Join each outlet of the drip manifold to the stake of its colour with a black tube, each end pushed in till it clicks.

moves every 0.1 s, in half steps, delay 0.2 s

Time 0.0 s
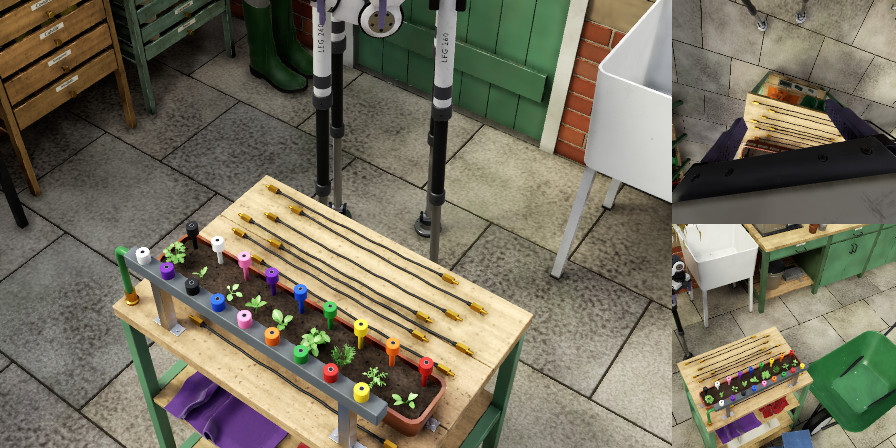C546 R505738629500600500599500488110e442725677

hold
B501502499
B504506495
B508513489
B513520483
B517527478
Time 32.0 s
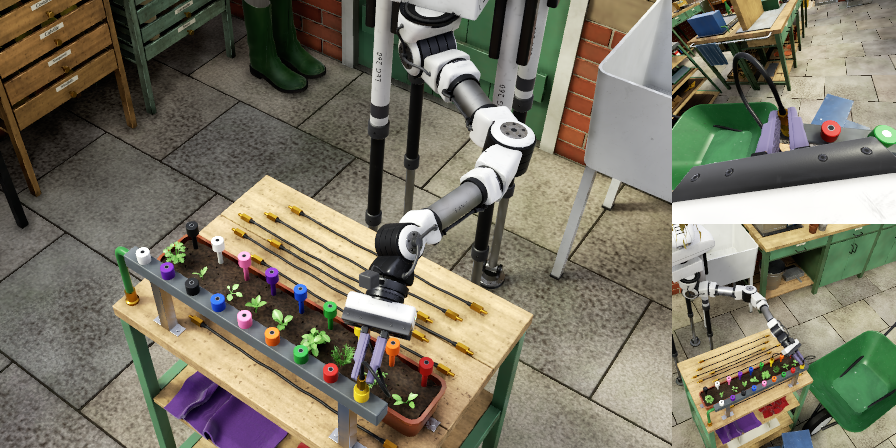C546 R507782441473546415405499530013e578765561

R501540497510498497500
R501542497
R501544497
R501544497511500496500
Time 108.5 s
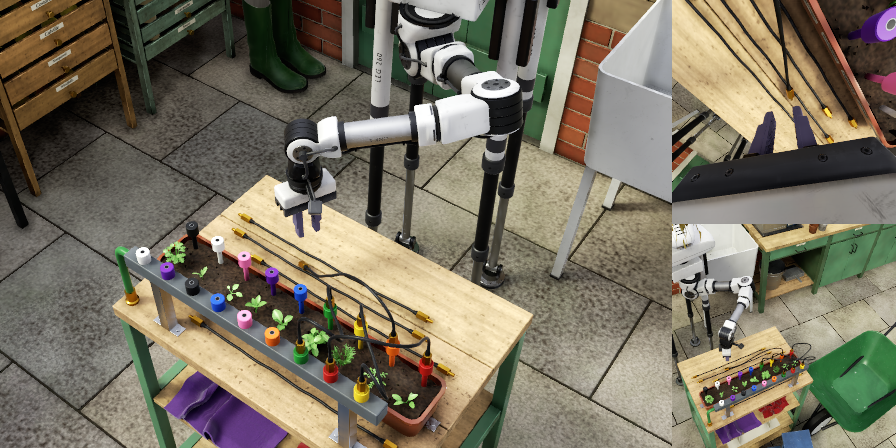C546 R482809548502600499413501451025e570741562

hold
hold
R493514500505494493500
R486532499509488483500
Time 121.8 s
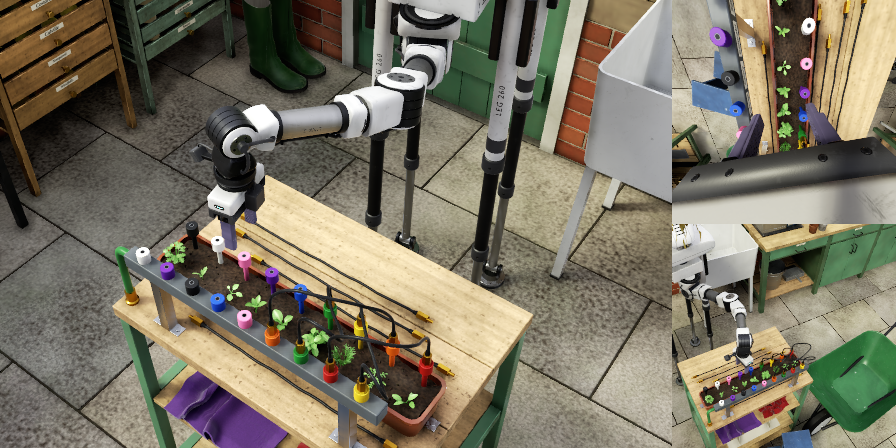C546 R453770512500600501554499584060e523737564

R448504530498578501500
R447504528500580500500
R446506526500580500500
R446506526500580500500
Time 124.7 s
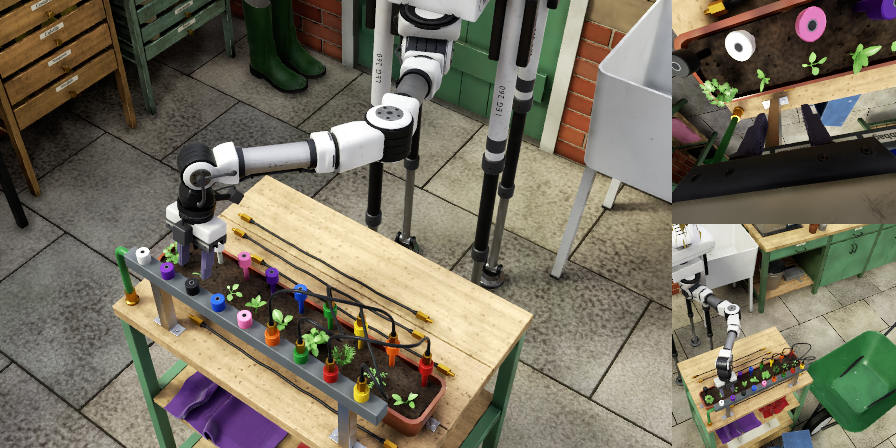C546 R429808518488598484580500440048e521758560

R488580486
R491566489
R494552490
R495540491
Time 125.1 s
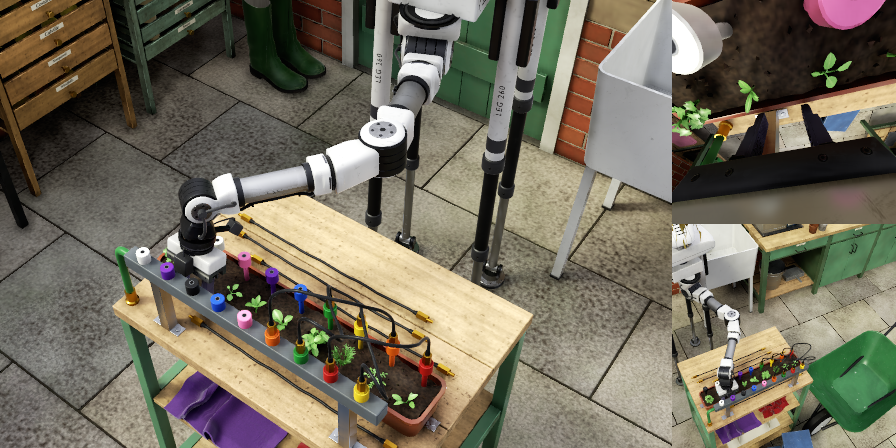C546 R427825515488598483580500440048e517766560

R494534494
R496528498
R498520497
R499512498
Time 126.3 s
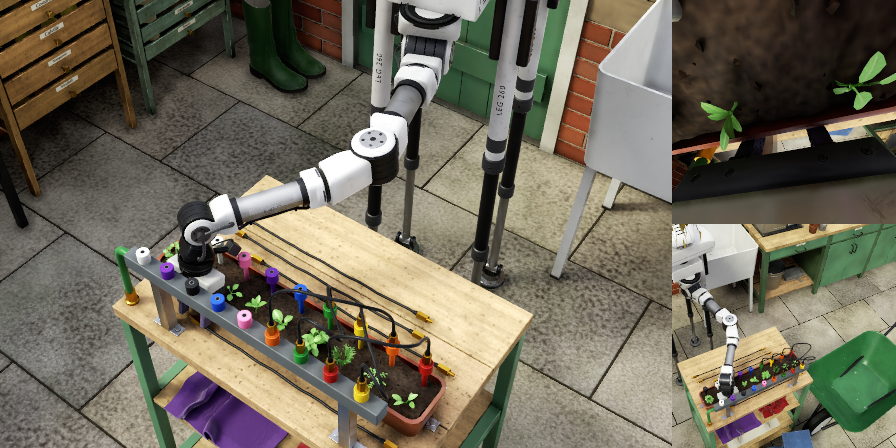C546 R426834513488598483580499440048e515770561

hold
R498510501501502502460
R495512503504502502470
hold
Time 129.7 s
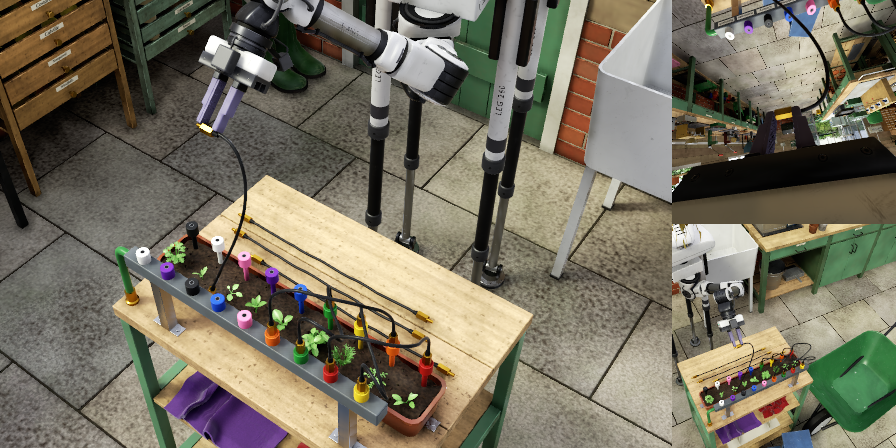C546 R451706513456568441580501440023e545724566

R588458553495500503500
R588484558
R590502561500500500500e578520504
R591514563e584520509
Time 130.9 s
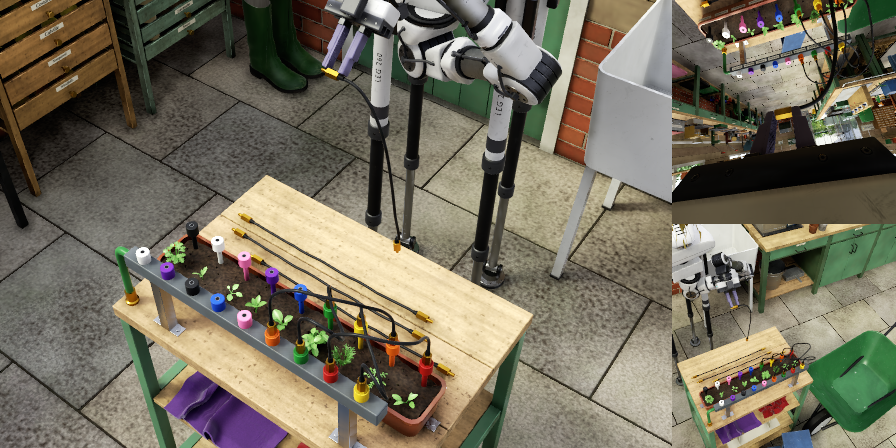C546 R500711545459572444580500440023e592731575

R517598553522500485500e537510525
R482600557520502486500
R454604561520502486500
R437604564520500486500
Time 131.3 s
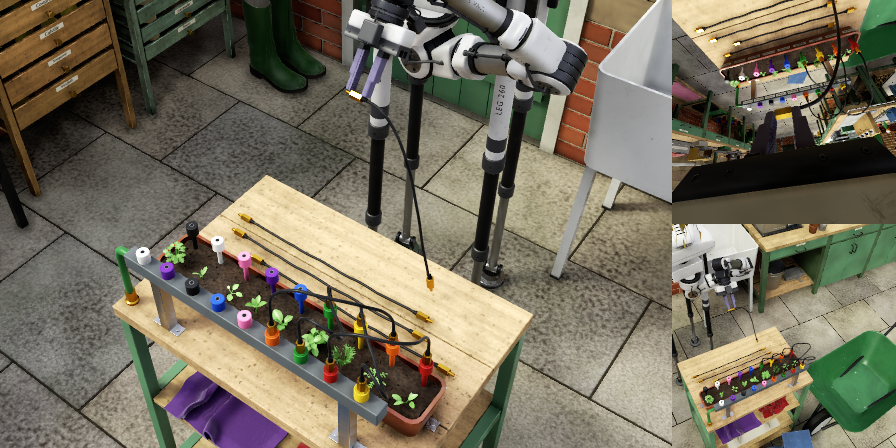C546 R507731555467583456580500441023e600733581

R435604563519500485500
R435604560518500487500e438498460
R435604560518500487500e429508453
R435604556518500487500
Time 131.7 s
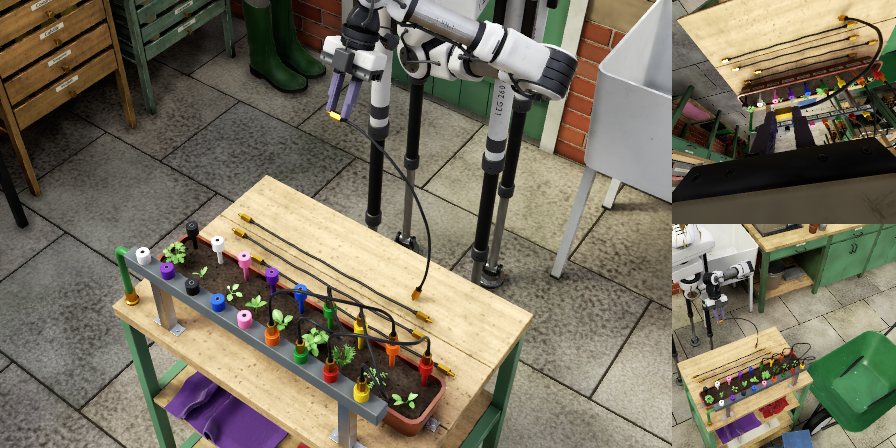C546 R494752568476591467580500440023e590732574

R436604553516502488500
R437604548516502491500
R439604547516500491500
R443604542514500492500
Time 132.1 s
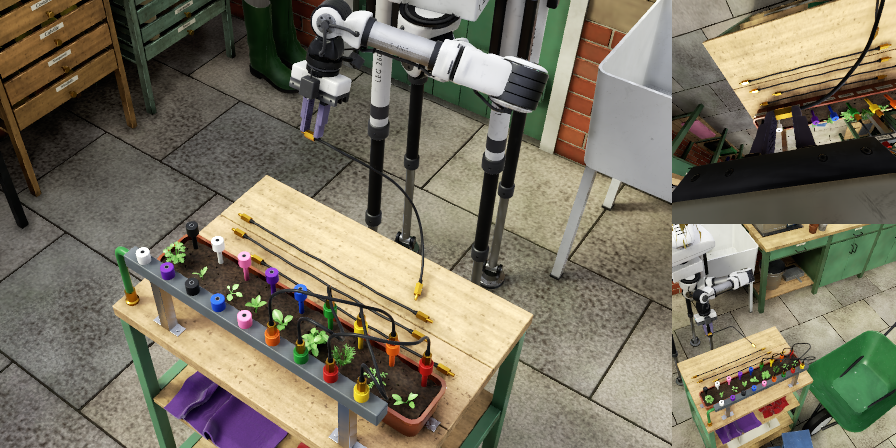C546 R481773579484596478580500440023e574734566

R448602539512500493500
R459602533509500495500
R467600526507500496500
R471598521505500497500
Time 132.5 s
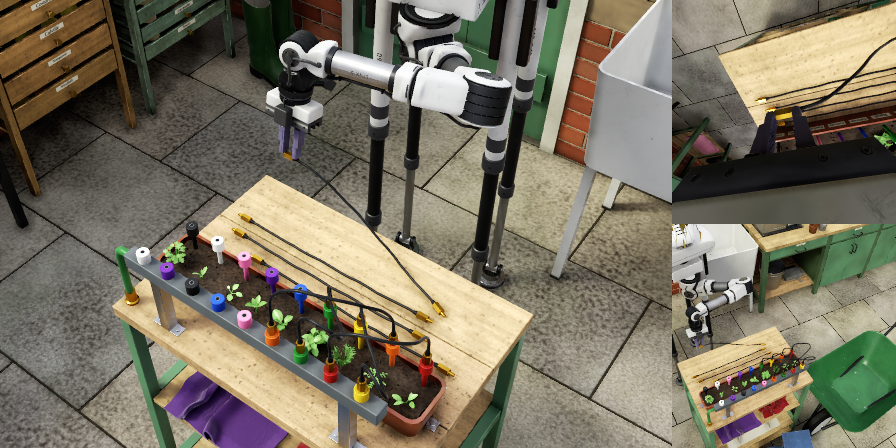C546 R470795587490599487580500440023e558739560

R471596521505500497500
R474588519505500497500
R478578515
R485562511502500499500
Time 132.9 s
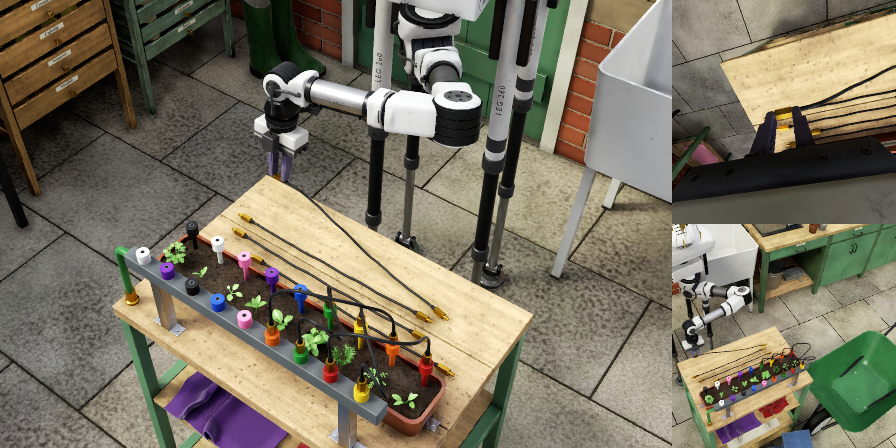C546 R464815592493599490580500440023e548747557

R491548508
R492540507
R493538504
R495532503
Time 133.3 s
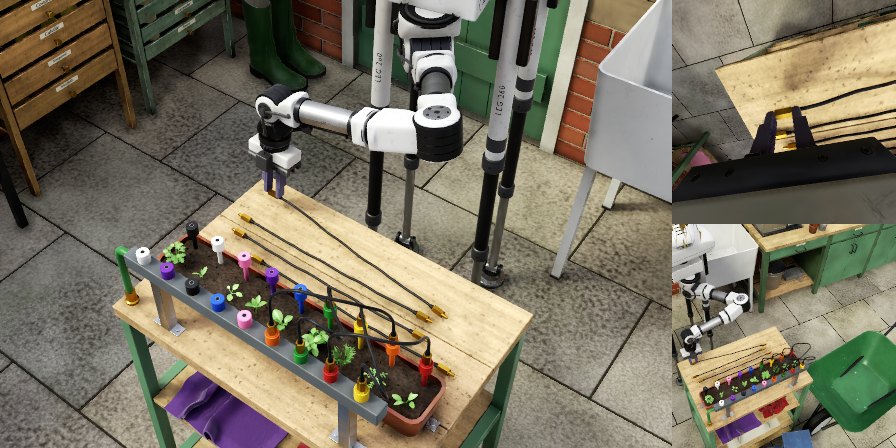C546 R461827594494599492580500440023e543753556

R495524503
R498512504
hold
hold
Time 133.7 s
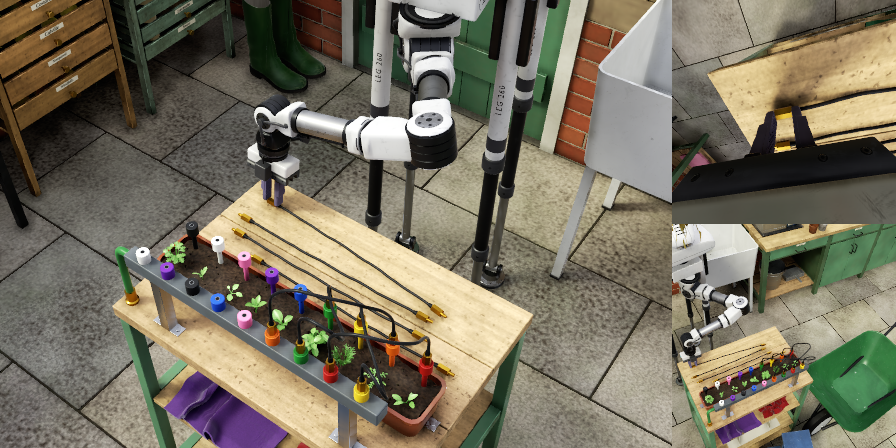C546 R460833595494599492580500440023e540755556

hold
R500500500500500500513
hold
hold
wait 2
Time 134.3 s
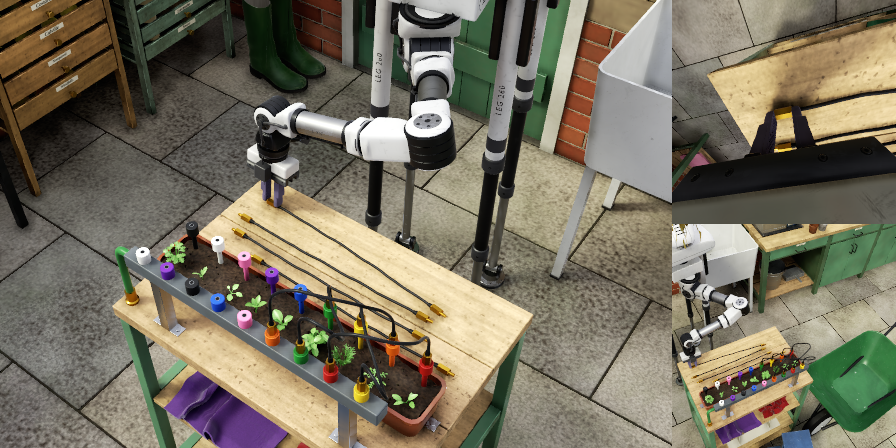C546 R460834595494599491580500440025e540755556

hold
R501498497
R501488497
R500476500500498500500
R500466500500486500500
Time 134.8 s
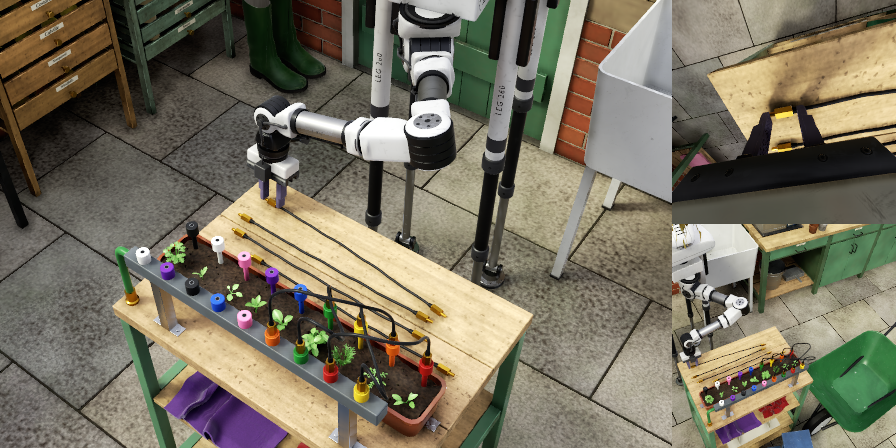C546 R460833595494599492580500440036e541755556

R500466500498470501500e495488503
R500476500496450500500
R498486501494434501500
R500492500494424501500
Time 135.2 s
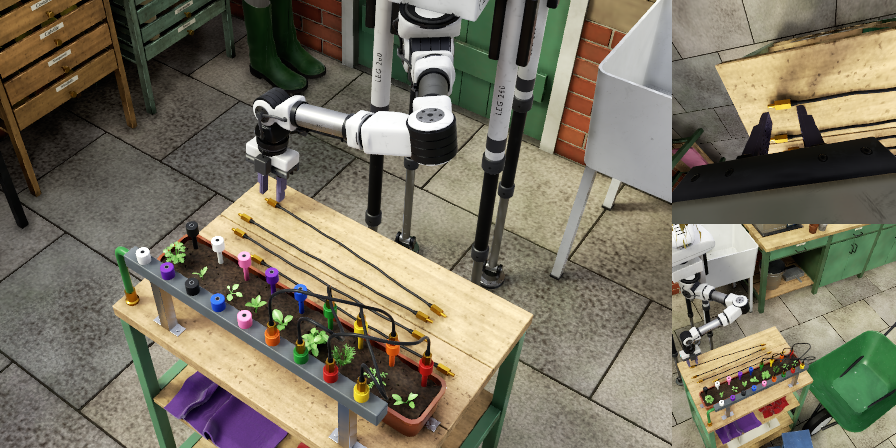C546 R460827595495599490588500452036e540752557

R500494500494422501500
R502496499496422500500
R500496500495422499500
R500496500494422497500
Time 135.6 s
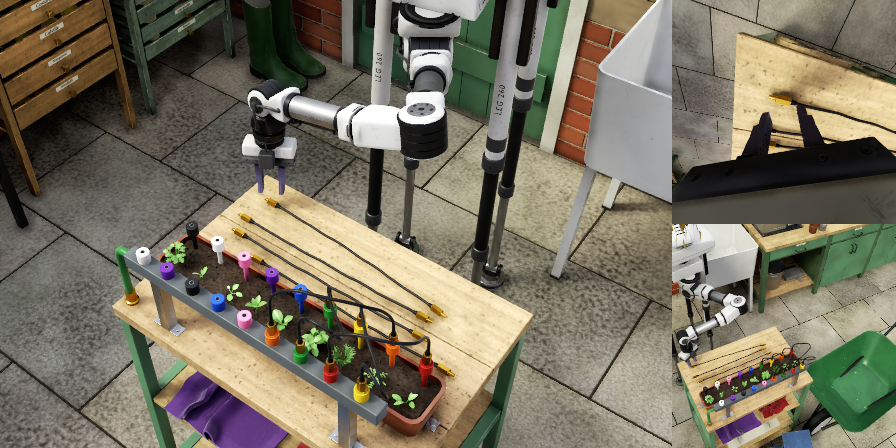C546 R460825595501599484600500502036e534749558

R500494500494422497500
R499494498495422496500
R500494500495422496500
R500496500495422496500
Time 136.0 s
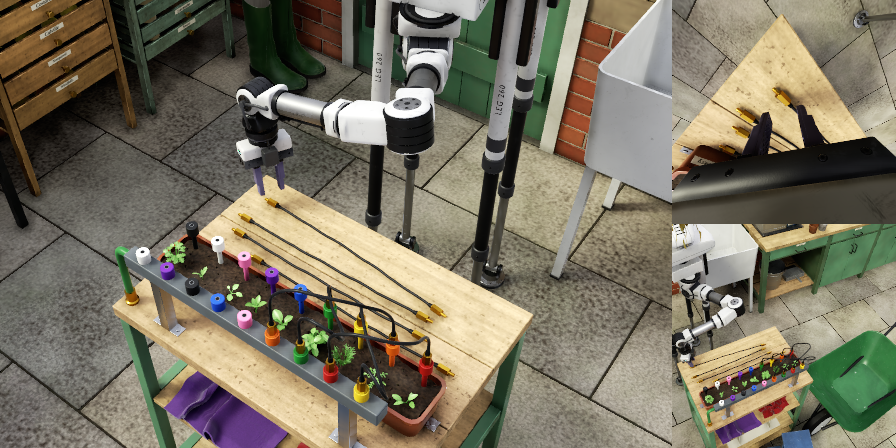C546 R460824595512598483584500554036e528748559

R500496500496424493500
R502494499498424492500
R500494500499426494500
R500494500499426494500
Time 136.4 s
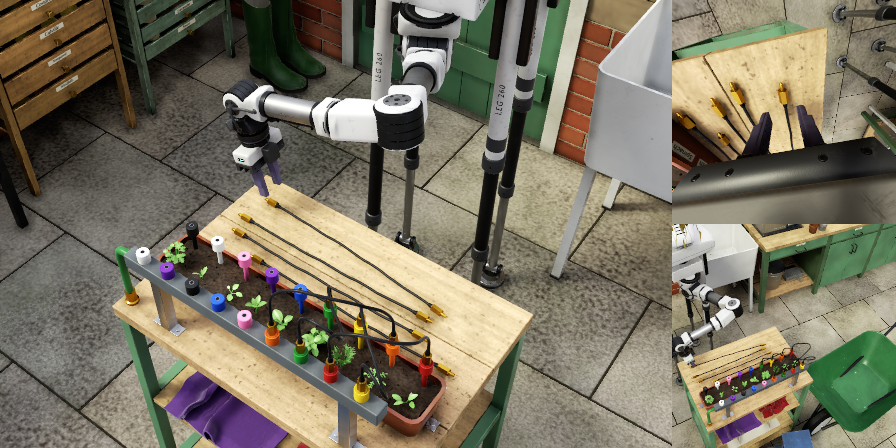C546 R460823595523597489544499590036e525747560

R500494500499426494500e503506498
R500494500500424493500
R500496500502424492500
R501496502503426494500
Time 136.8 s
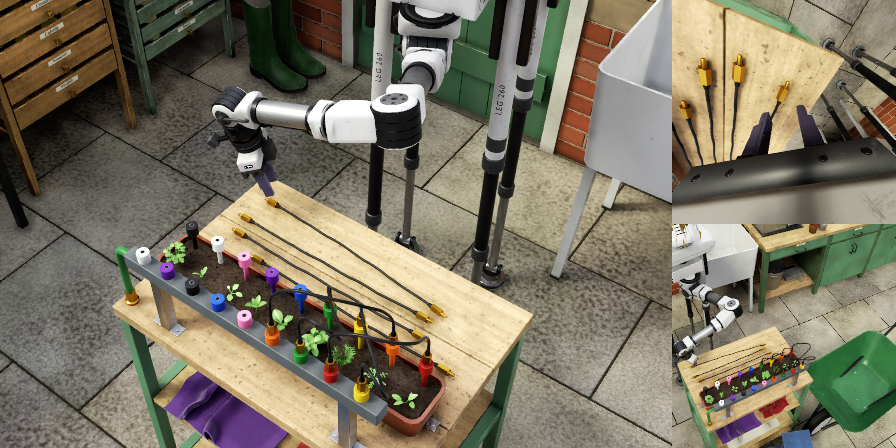C546 R460822595530595503493500600036e525747560

R501496502503426494500
R500494500503426494500
R499494498504426495500
R499494498506426494500
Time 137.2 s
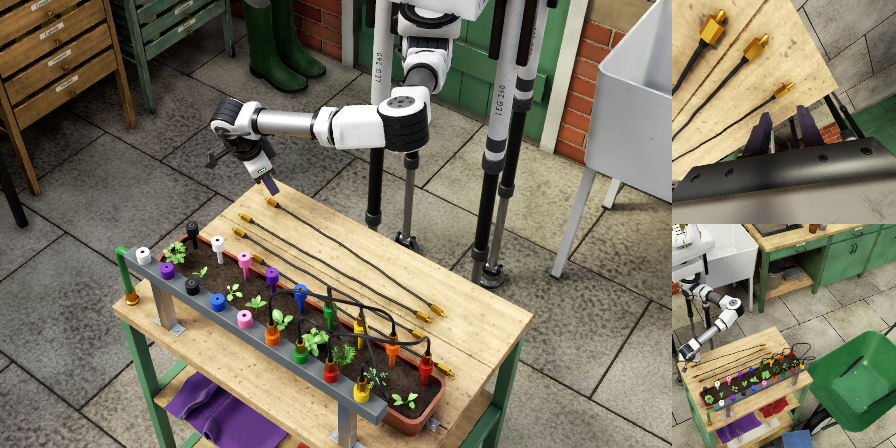C546 R460821595528594520444499583036e530747559

R500494500507426496500
R500494500507426496500
R500494500505428497500
R500496500506428499500
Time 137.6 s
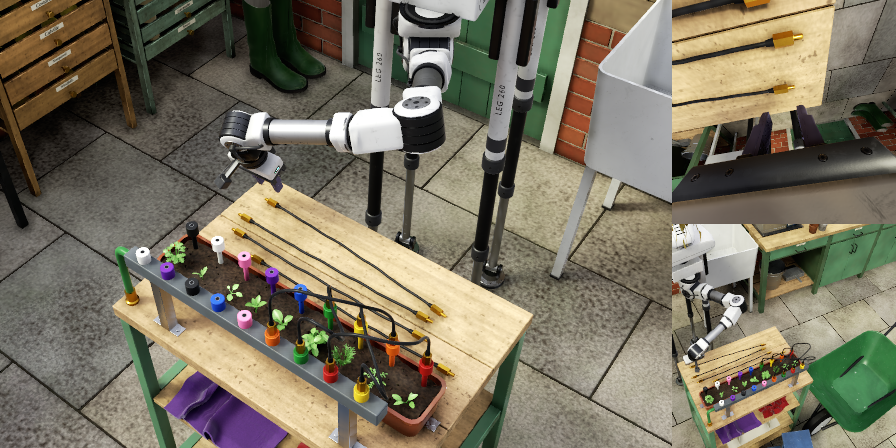C546 R460820595516592536410499543036e539747558

R500498500506430499500
R500502500507430500500
R500504500507430500500
R501504502508430502500
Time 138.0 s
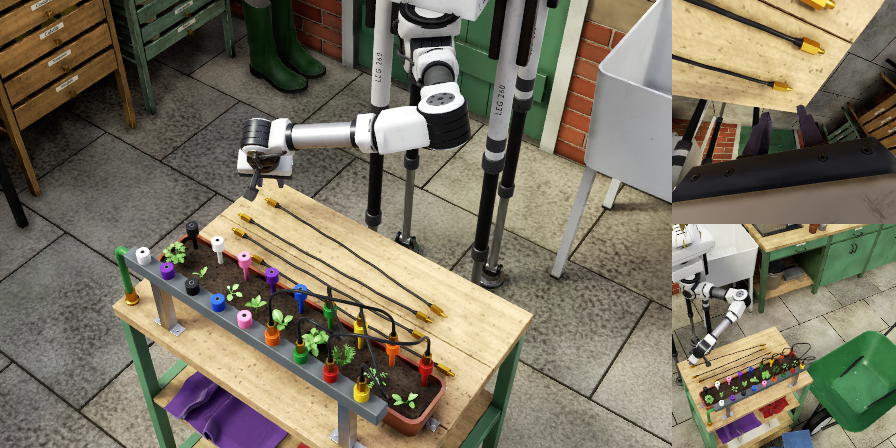C546 R460819595497590543400500495036e550744558

R501504502506430503500e556476514
R502504499506430503500
R503504498506432503500e550482515
R502502496505444501500
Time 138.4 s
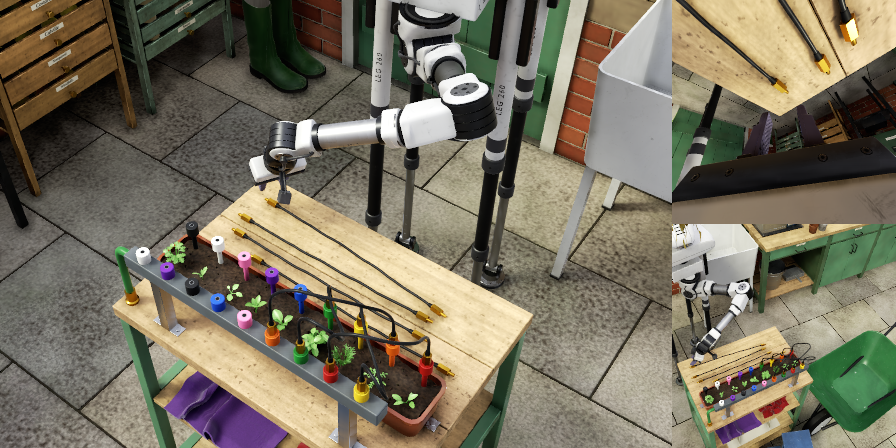C546 R460820595475588540415499448036e561738561

R502502499504458502500e521480513
R500502500503478501500
hold
R499500498500498500500
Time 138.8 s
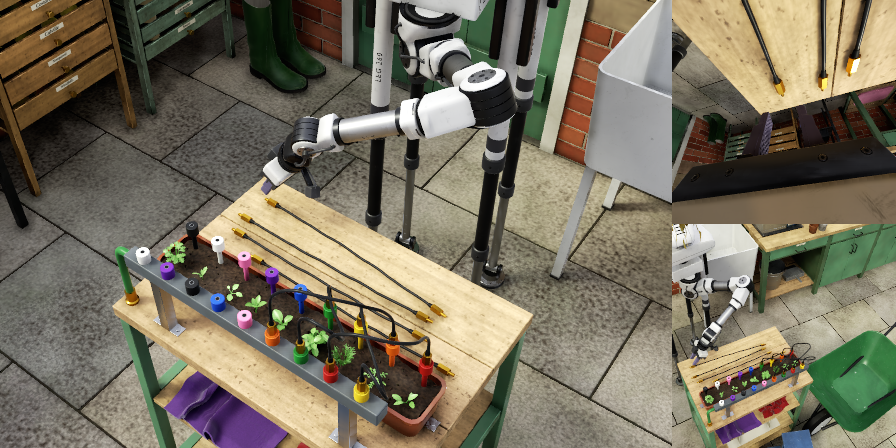C546 R461821594460587530439500421036e567735563

hold
hold
hold
hold
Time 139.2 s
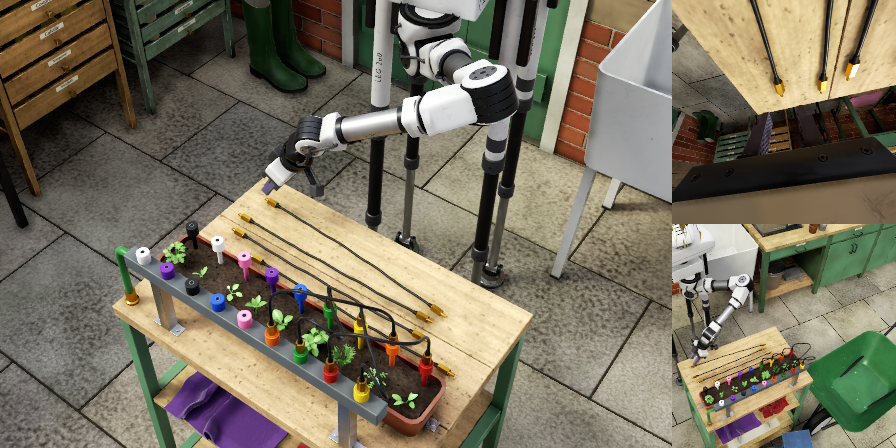C546 R461821594460586530441500420036e567734563

R501512502500502500486
R501526502
R501544502
R501554502
R499552503
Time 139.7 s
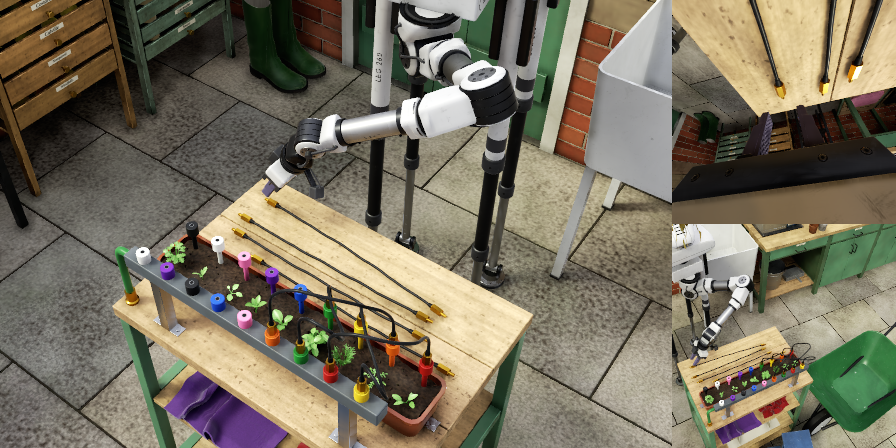C546 R461824594460586530440500420029e565736562

R500542500
R500528500
R500518500
hold
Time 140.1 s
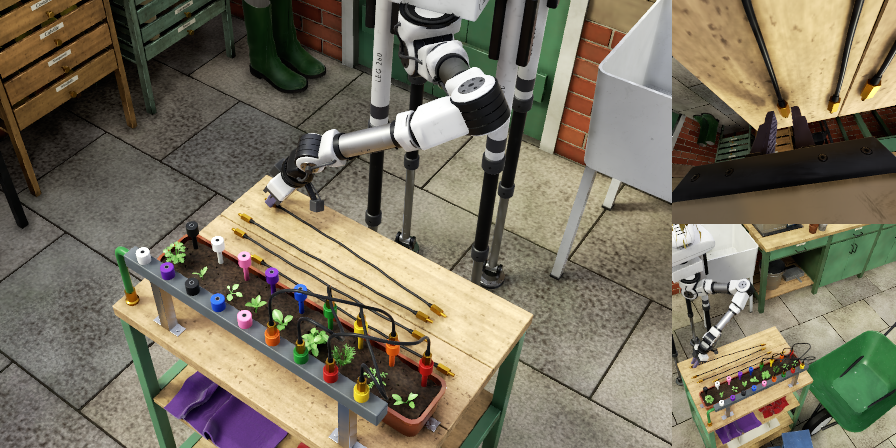C546 R461834595460586530440500420022e562740561

hold
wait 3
R500502500500502500478
hold
hold
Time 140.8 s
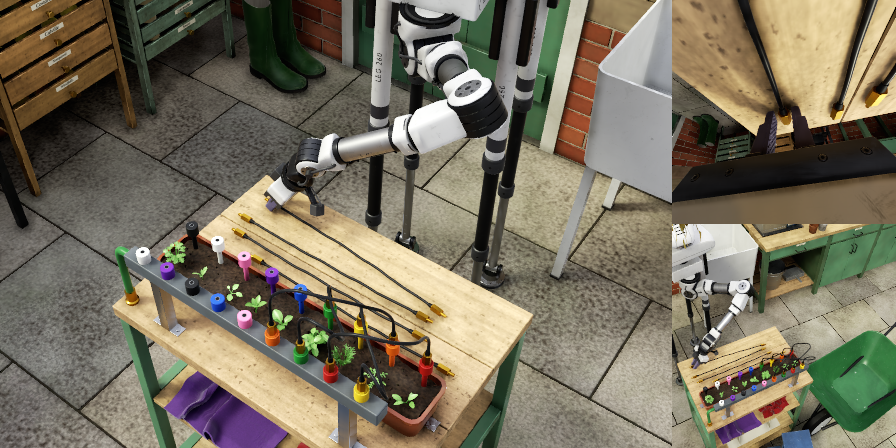C546 R461836595460586530439500420022e561740560

hold
hold
hold
hold
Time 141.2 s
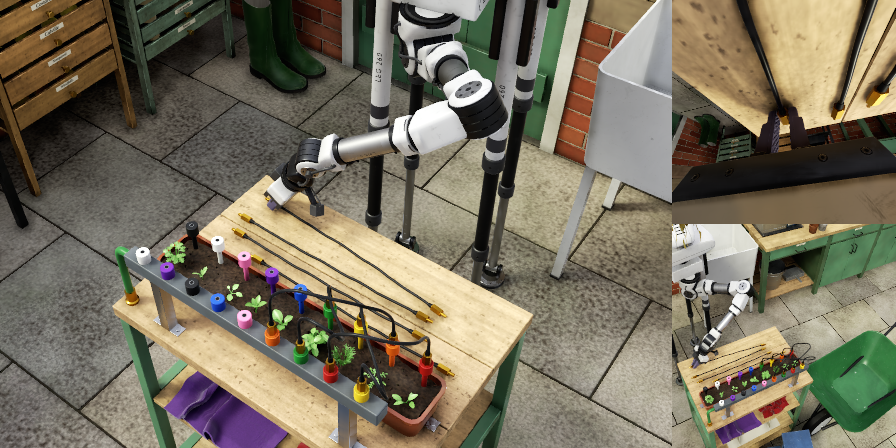C546 R461836595460586531439500421014e561740560

hold
R500488500
R499474498497500499500
R499456494495502499500
R497446488488506495500e503466512
R493442472474516492500e493468511
R488444456461524488500e478476506
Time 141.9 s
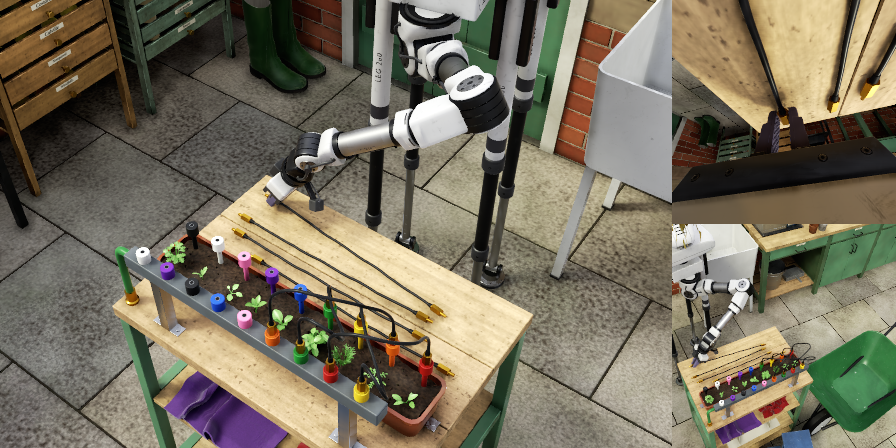C546 R461829594461588529438499421014e562735562

R484444444452528484500e469488499
R484444440449528483500e465500495
R483444438448530482500e463512491
R483442438448530482500e460516491
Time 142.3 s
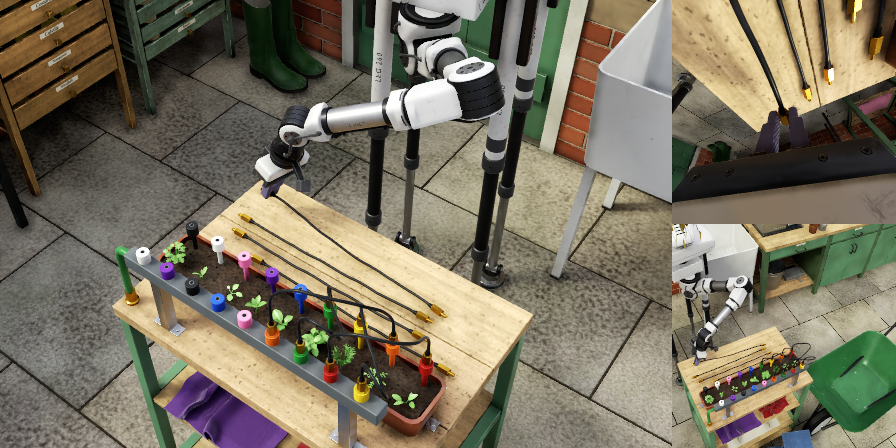C546 R458817585473596509426485435014e557732563

R481440439448530482500e459520489
R479440439447530484500e456524488
R476446438447530484500e457514493
R472454435446530483500e454508496
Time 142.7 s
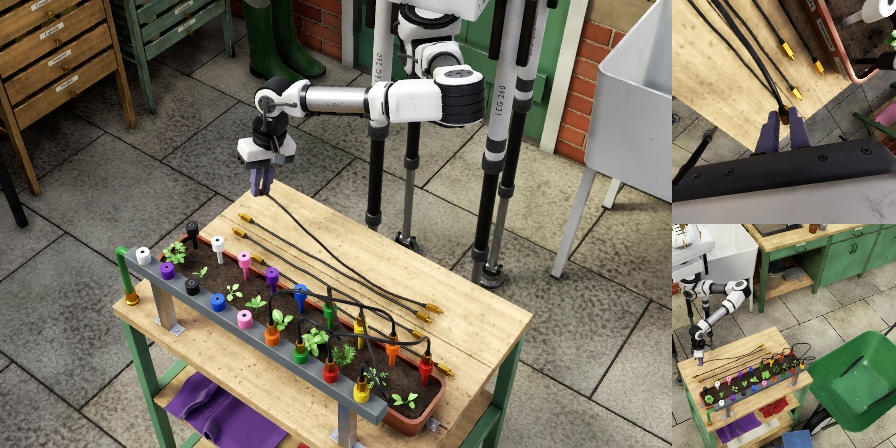C546 R455805573484596479412476459014e550736560

R467462434448530482500e453498502
R458468432449530483500e454504501
R457470433449530483500e455496505
R455474434447530484500e463502503
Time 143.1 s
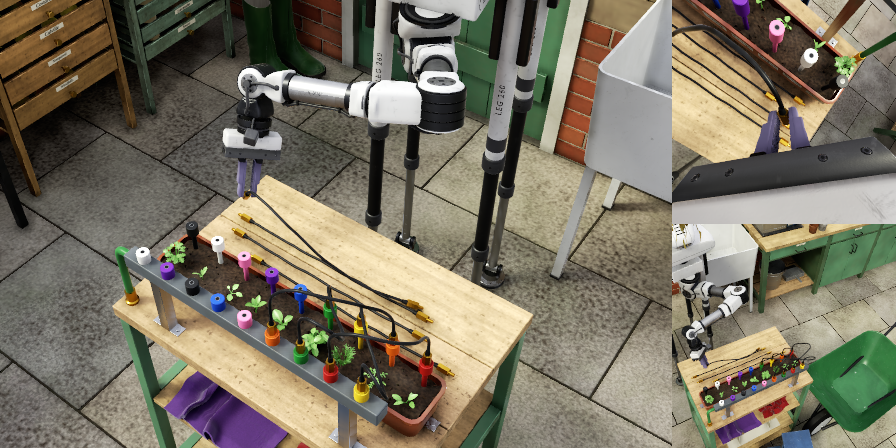C546 R449796560487585449403478488014e540737560

R456482435447530484500e469504502
R458494439449530483500e471504503
R464508454460526486500
R475516468471518489500
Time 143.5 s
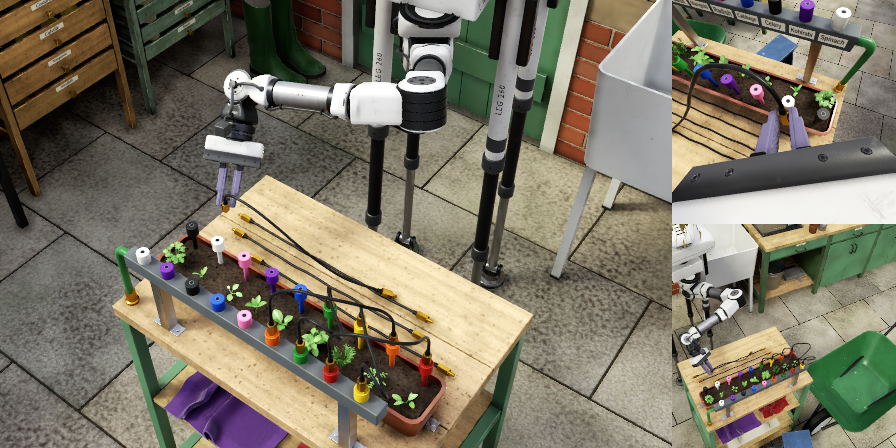C546 R440791546483564425401490514014e533738561

R487514485484510496500
R496508493
R500502500500502500500
hold
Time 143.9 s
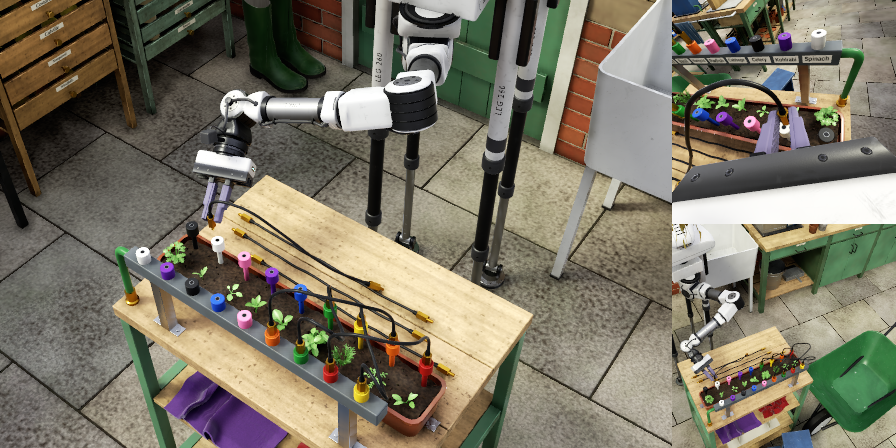C546 R435793540478550416403500526014e531738561

hold
hold
hold
R508510498
R515520498
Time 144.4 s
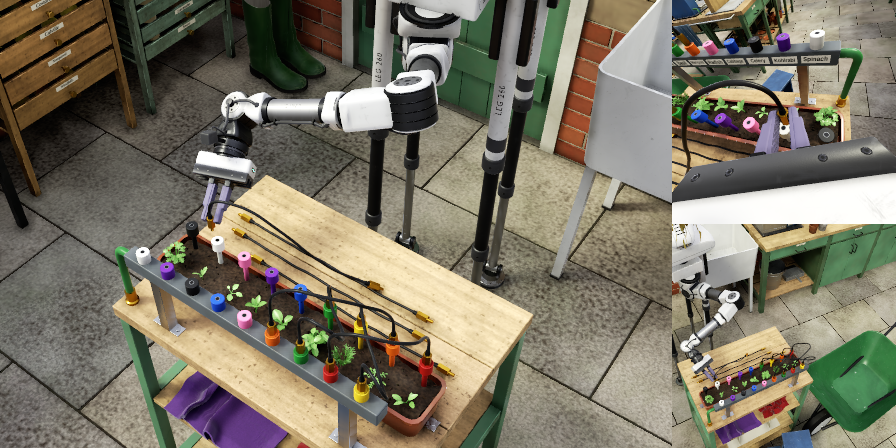C546 R435793540477550417403500526014e531738561

R513524495
R505518493
R500514493
R500512493
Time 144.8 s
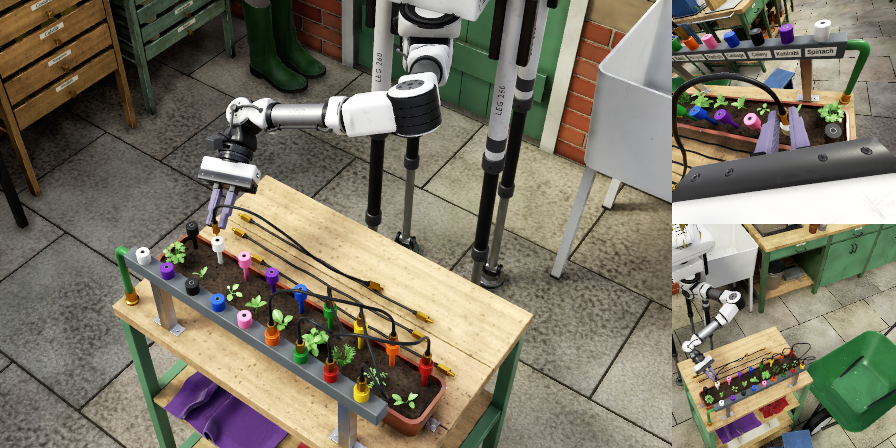C546 R438797539477550417404500526014e532740560

R500510496
R500510496
R501516497502500499500
R500522500505500497500
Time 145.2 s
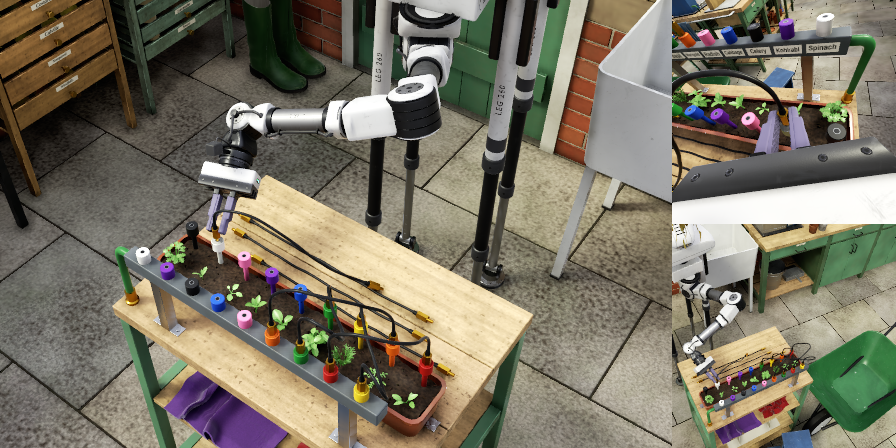C546 R438799539477550417404500526014e532741560

R500522500
hold
hold
R501526497506500499500
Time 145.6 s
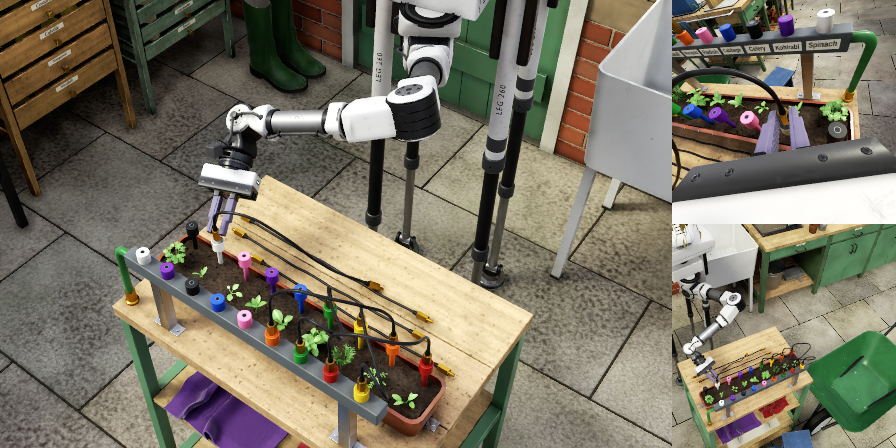C546 R438800539477550417403500526014e532742560

R501532497508500498500
R500534496
R500536496509500495500
R501536497
R501538497
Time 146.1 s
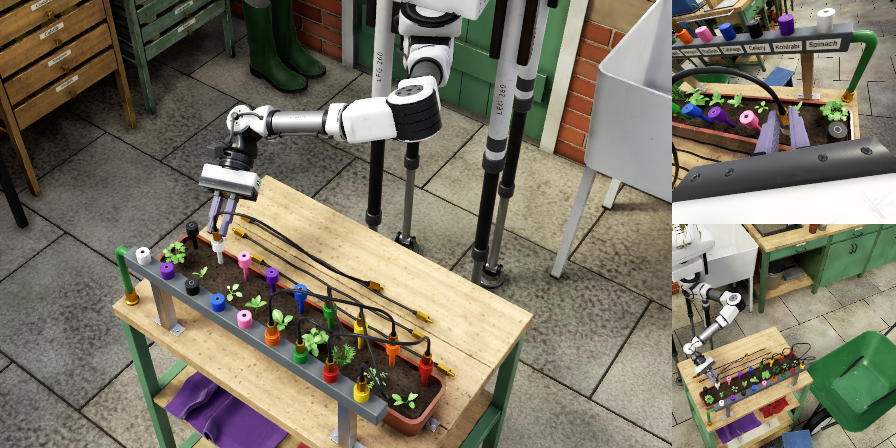C546 R438801539477550417403500526014e532743560

hold
R501534497
R501534497
hold
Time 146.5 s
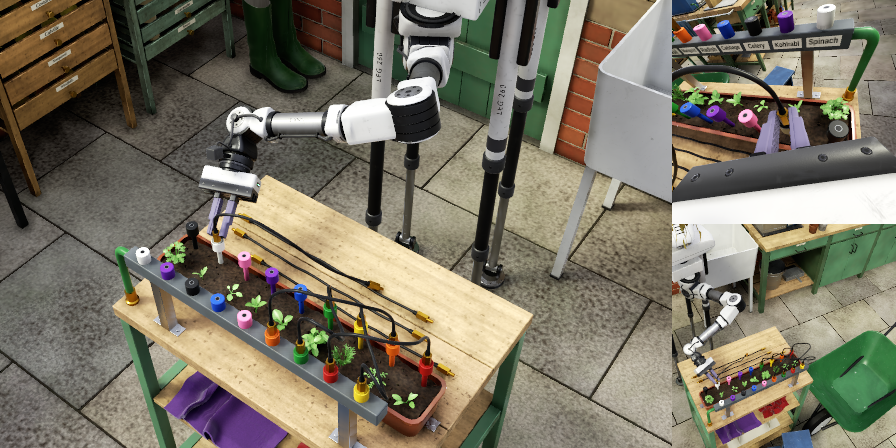C546 R438802538477550417403500526014e532743560

R501536497
hold
hold
R500538496511500496500
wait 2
R500538496
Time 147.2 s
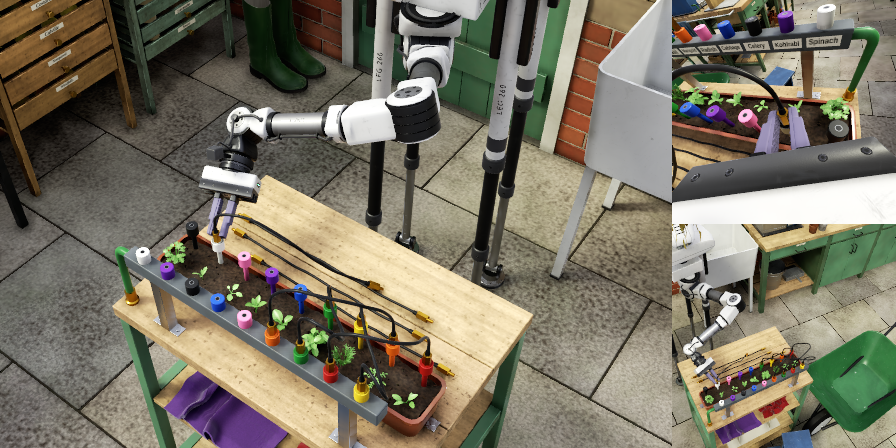C546 R438802539477551417403500526015e532743559

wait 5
R501528497507500496500
R501518497505500497500
R499510498503500498500
R499504498502500499500e501490502
R499504498499500498500
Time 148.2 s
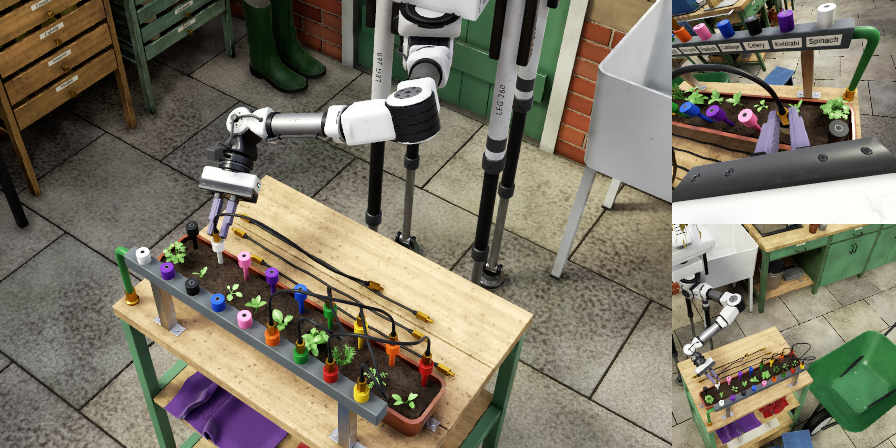C546 R438802539477550417403500526014e532743560

hold
hold
hold
R501502497502500499511
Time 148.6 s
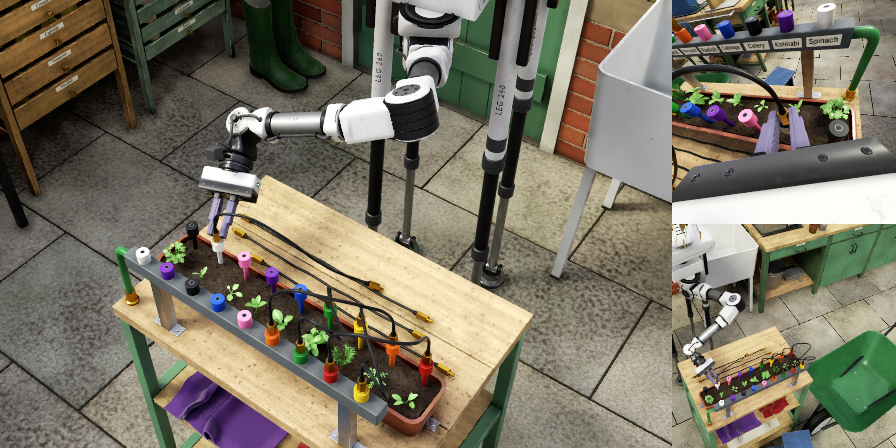C546 R438802539478550416403500526014e531742560

hold
hold
R499502498500500500500
R500502500
hold
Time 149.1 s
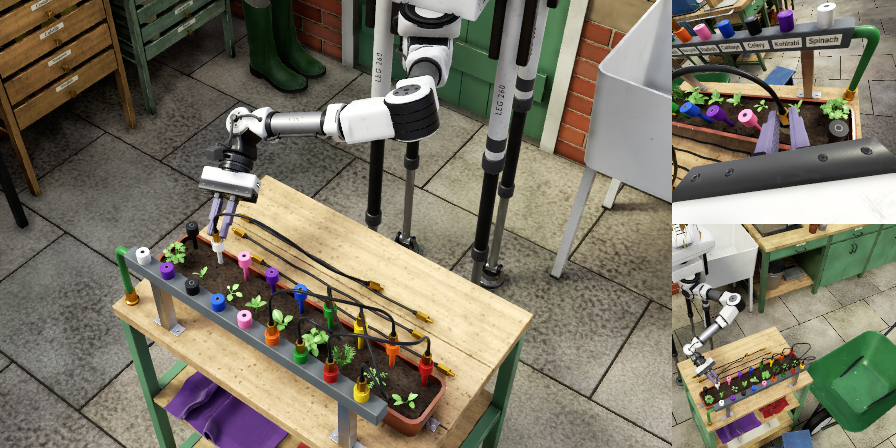C546 R438802538478550417403500526025e531742560

hold
R502492508
R505482516
R511466528502502499500
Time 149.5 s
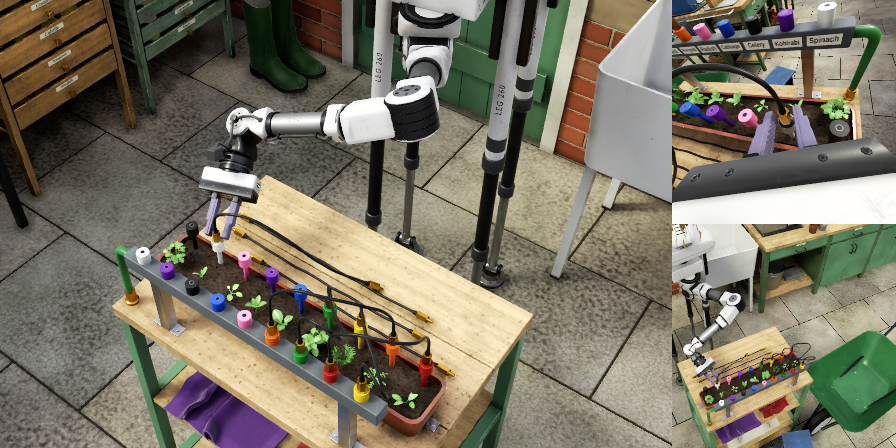C546 R438802538478550417403500526025e531742560

R522456534507506496500
R541446534517516493500e576490496
R557442532526526490500e614496494
R573438527531532487500
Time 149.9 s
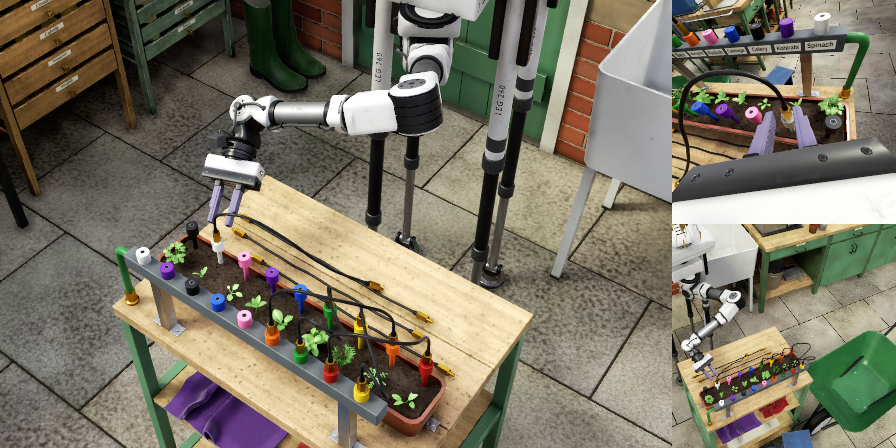C546 R441795544476553419404501529025e538737560

R578436527535534485500
R580440528536536482500
R582448522535538477500
R589468511534538476500
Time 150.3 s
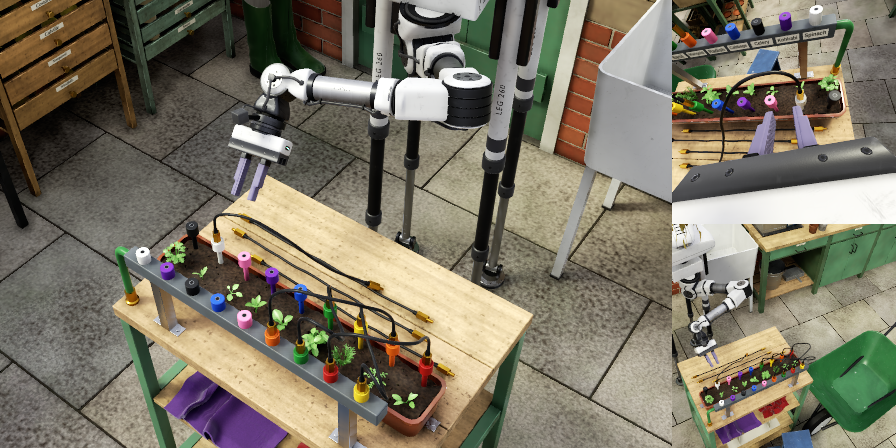C546 R455782550467572440413501549025e565735563

R597488500531536473500e585534520
R603506491530536471500
R608514487529538467500
R611516485528540465500
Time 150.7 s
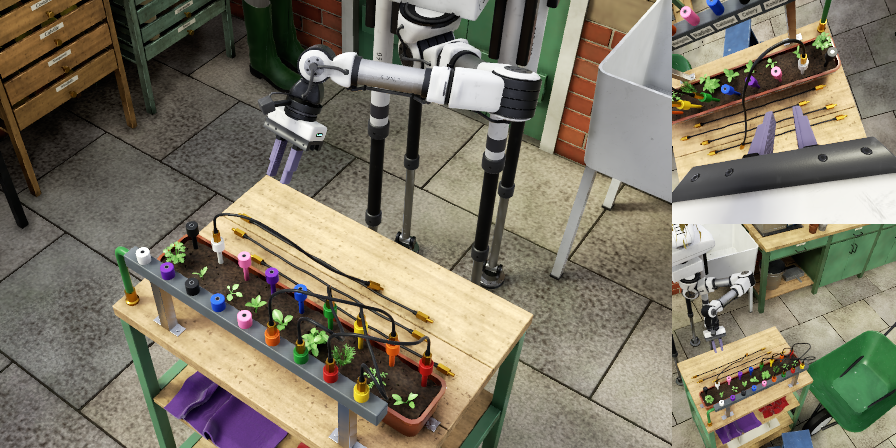C546 R474777552469589466429502570025e583740567

R611518485526540464500e540502521
R611522485521540465500
R607528482518540467500
R584554477510540478500
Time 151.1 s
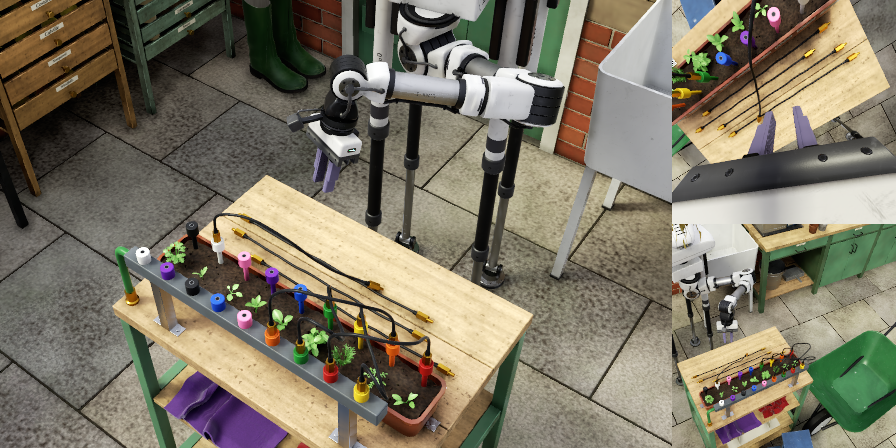C546 R496780549485598490451501587025e593742572

R559580471506542487500
R538600469501542495500
R526604469501540497500
R517590474499534498500
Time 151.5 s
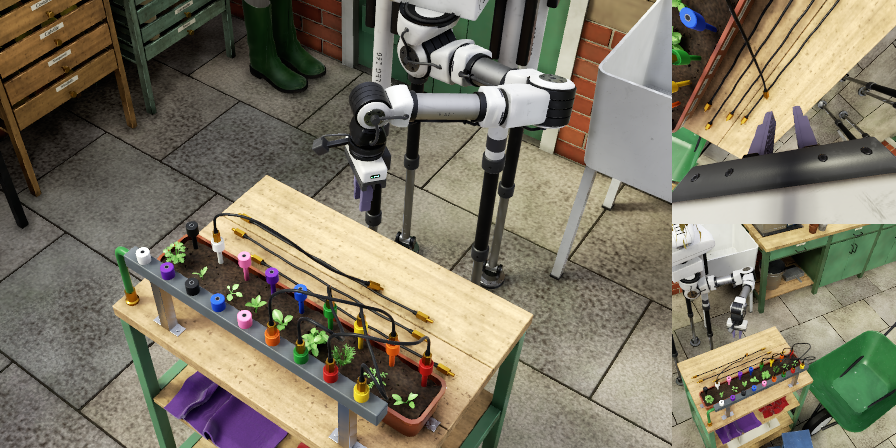C546 R511792545497600500478500598025e598751573

R514568480497524499500
R507536489498514501500
hold
R499500498500500500500
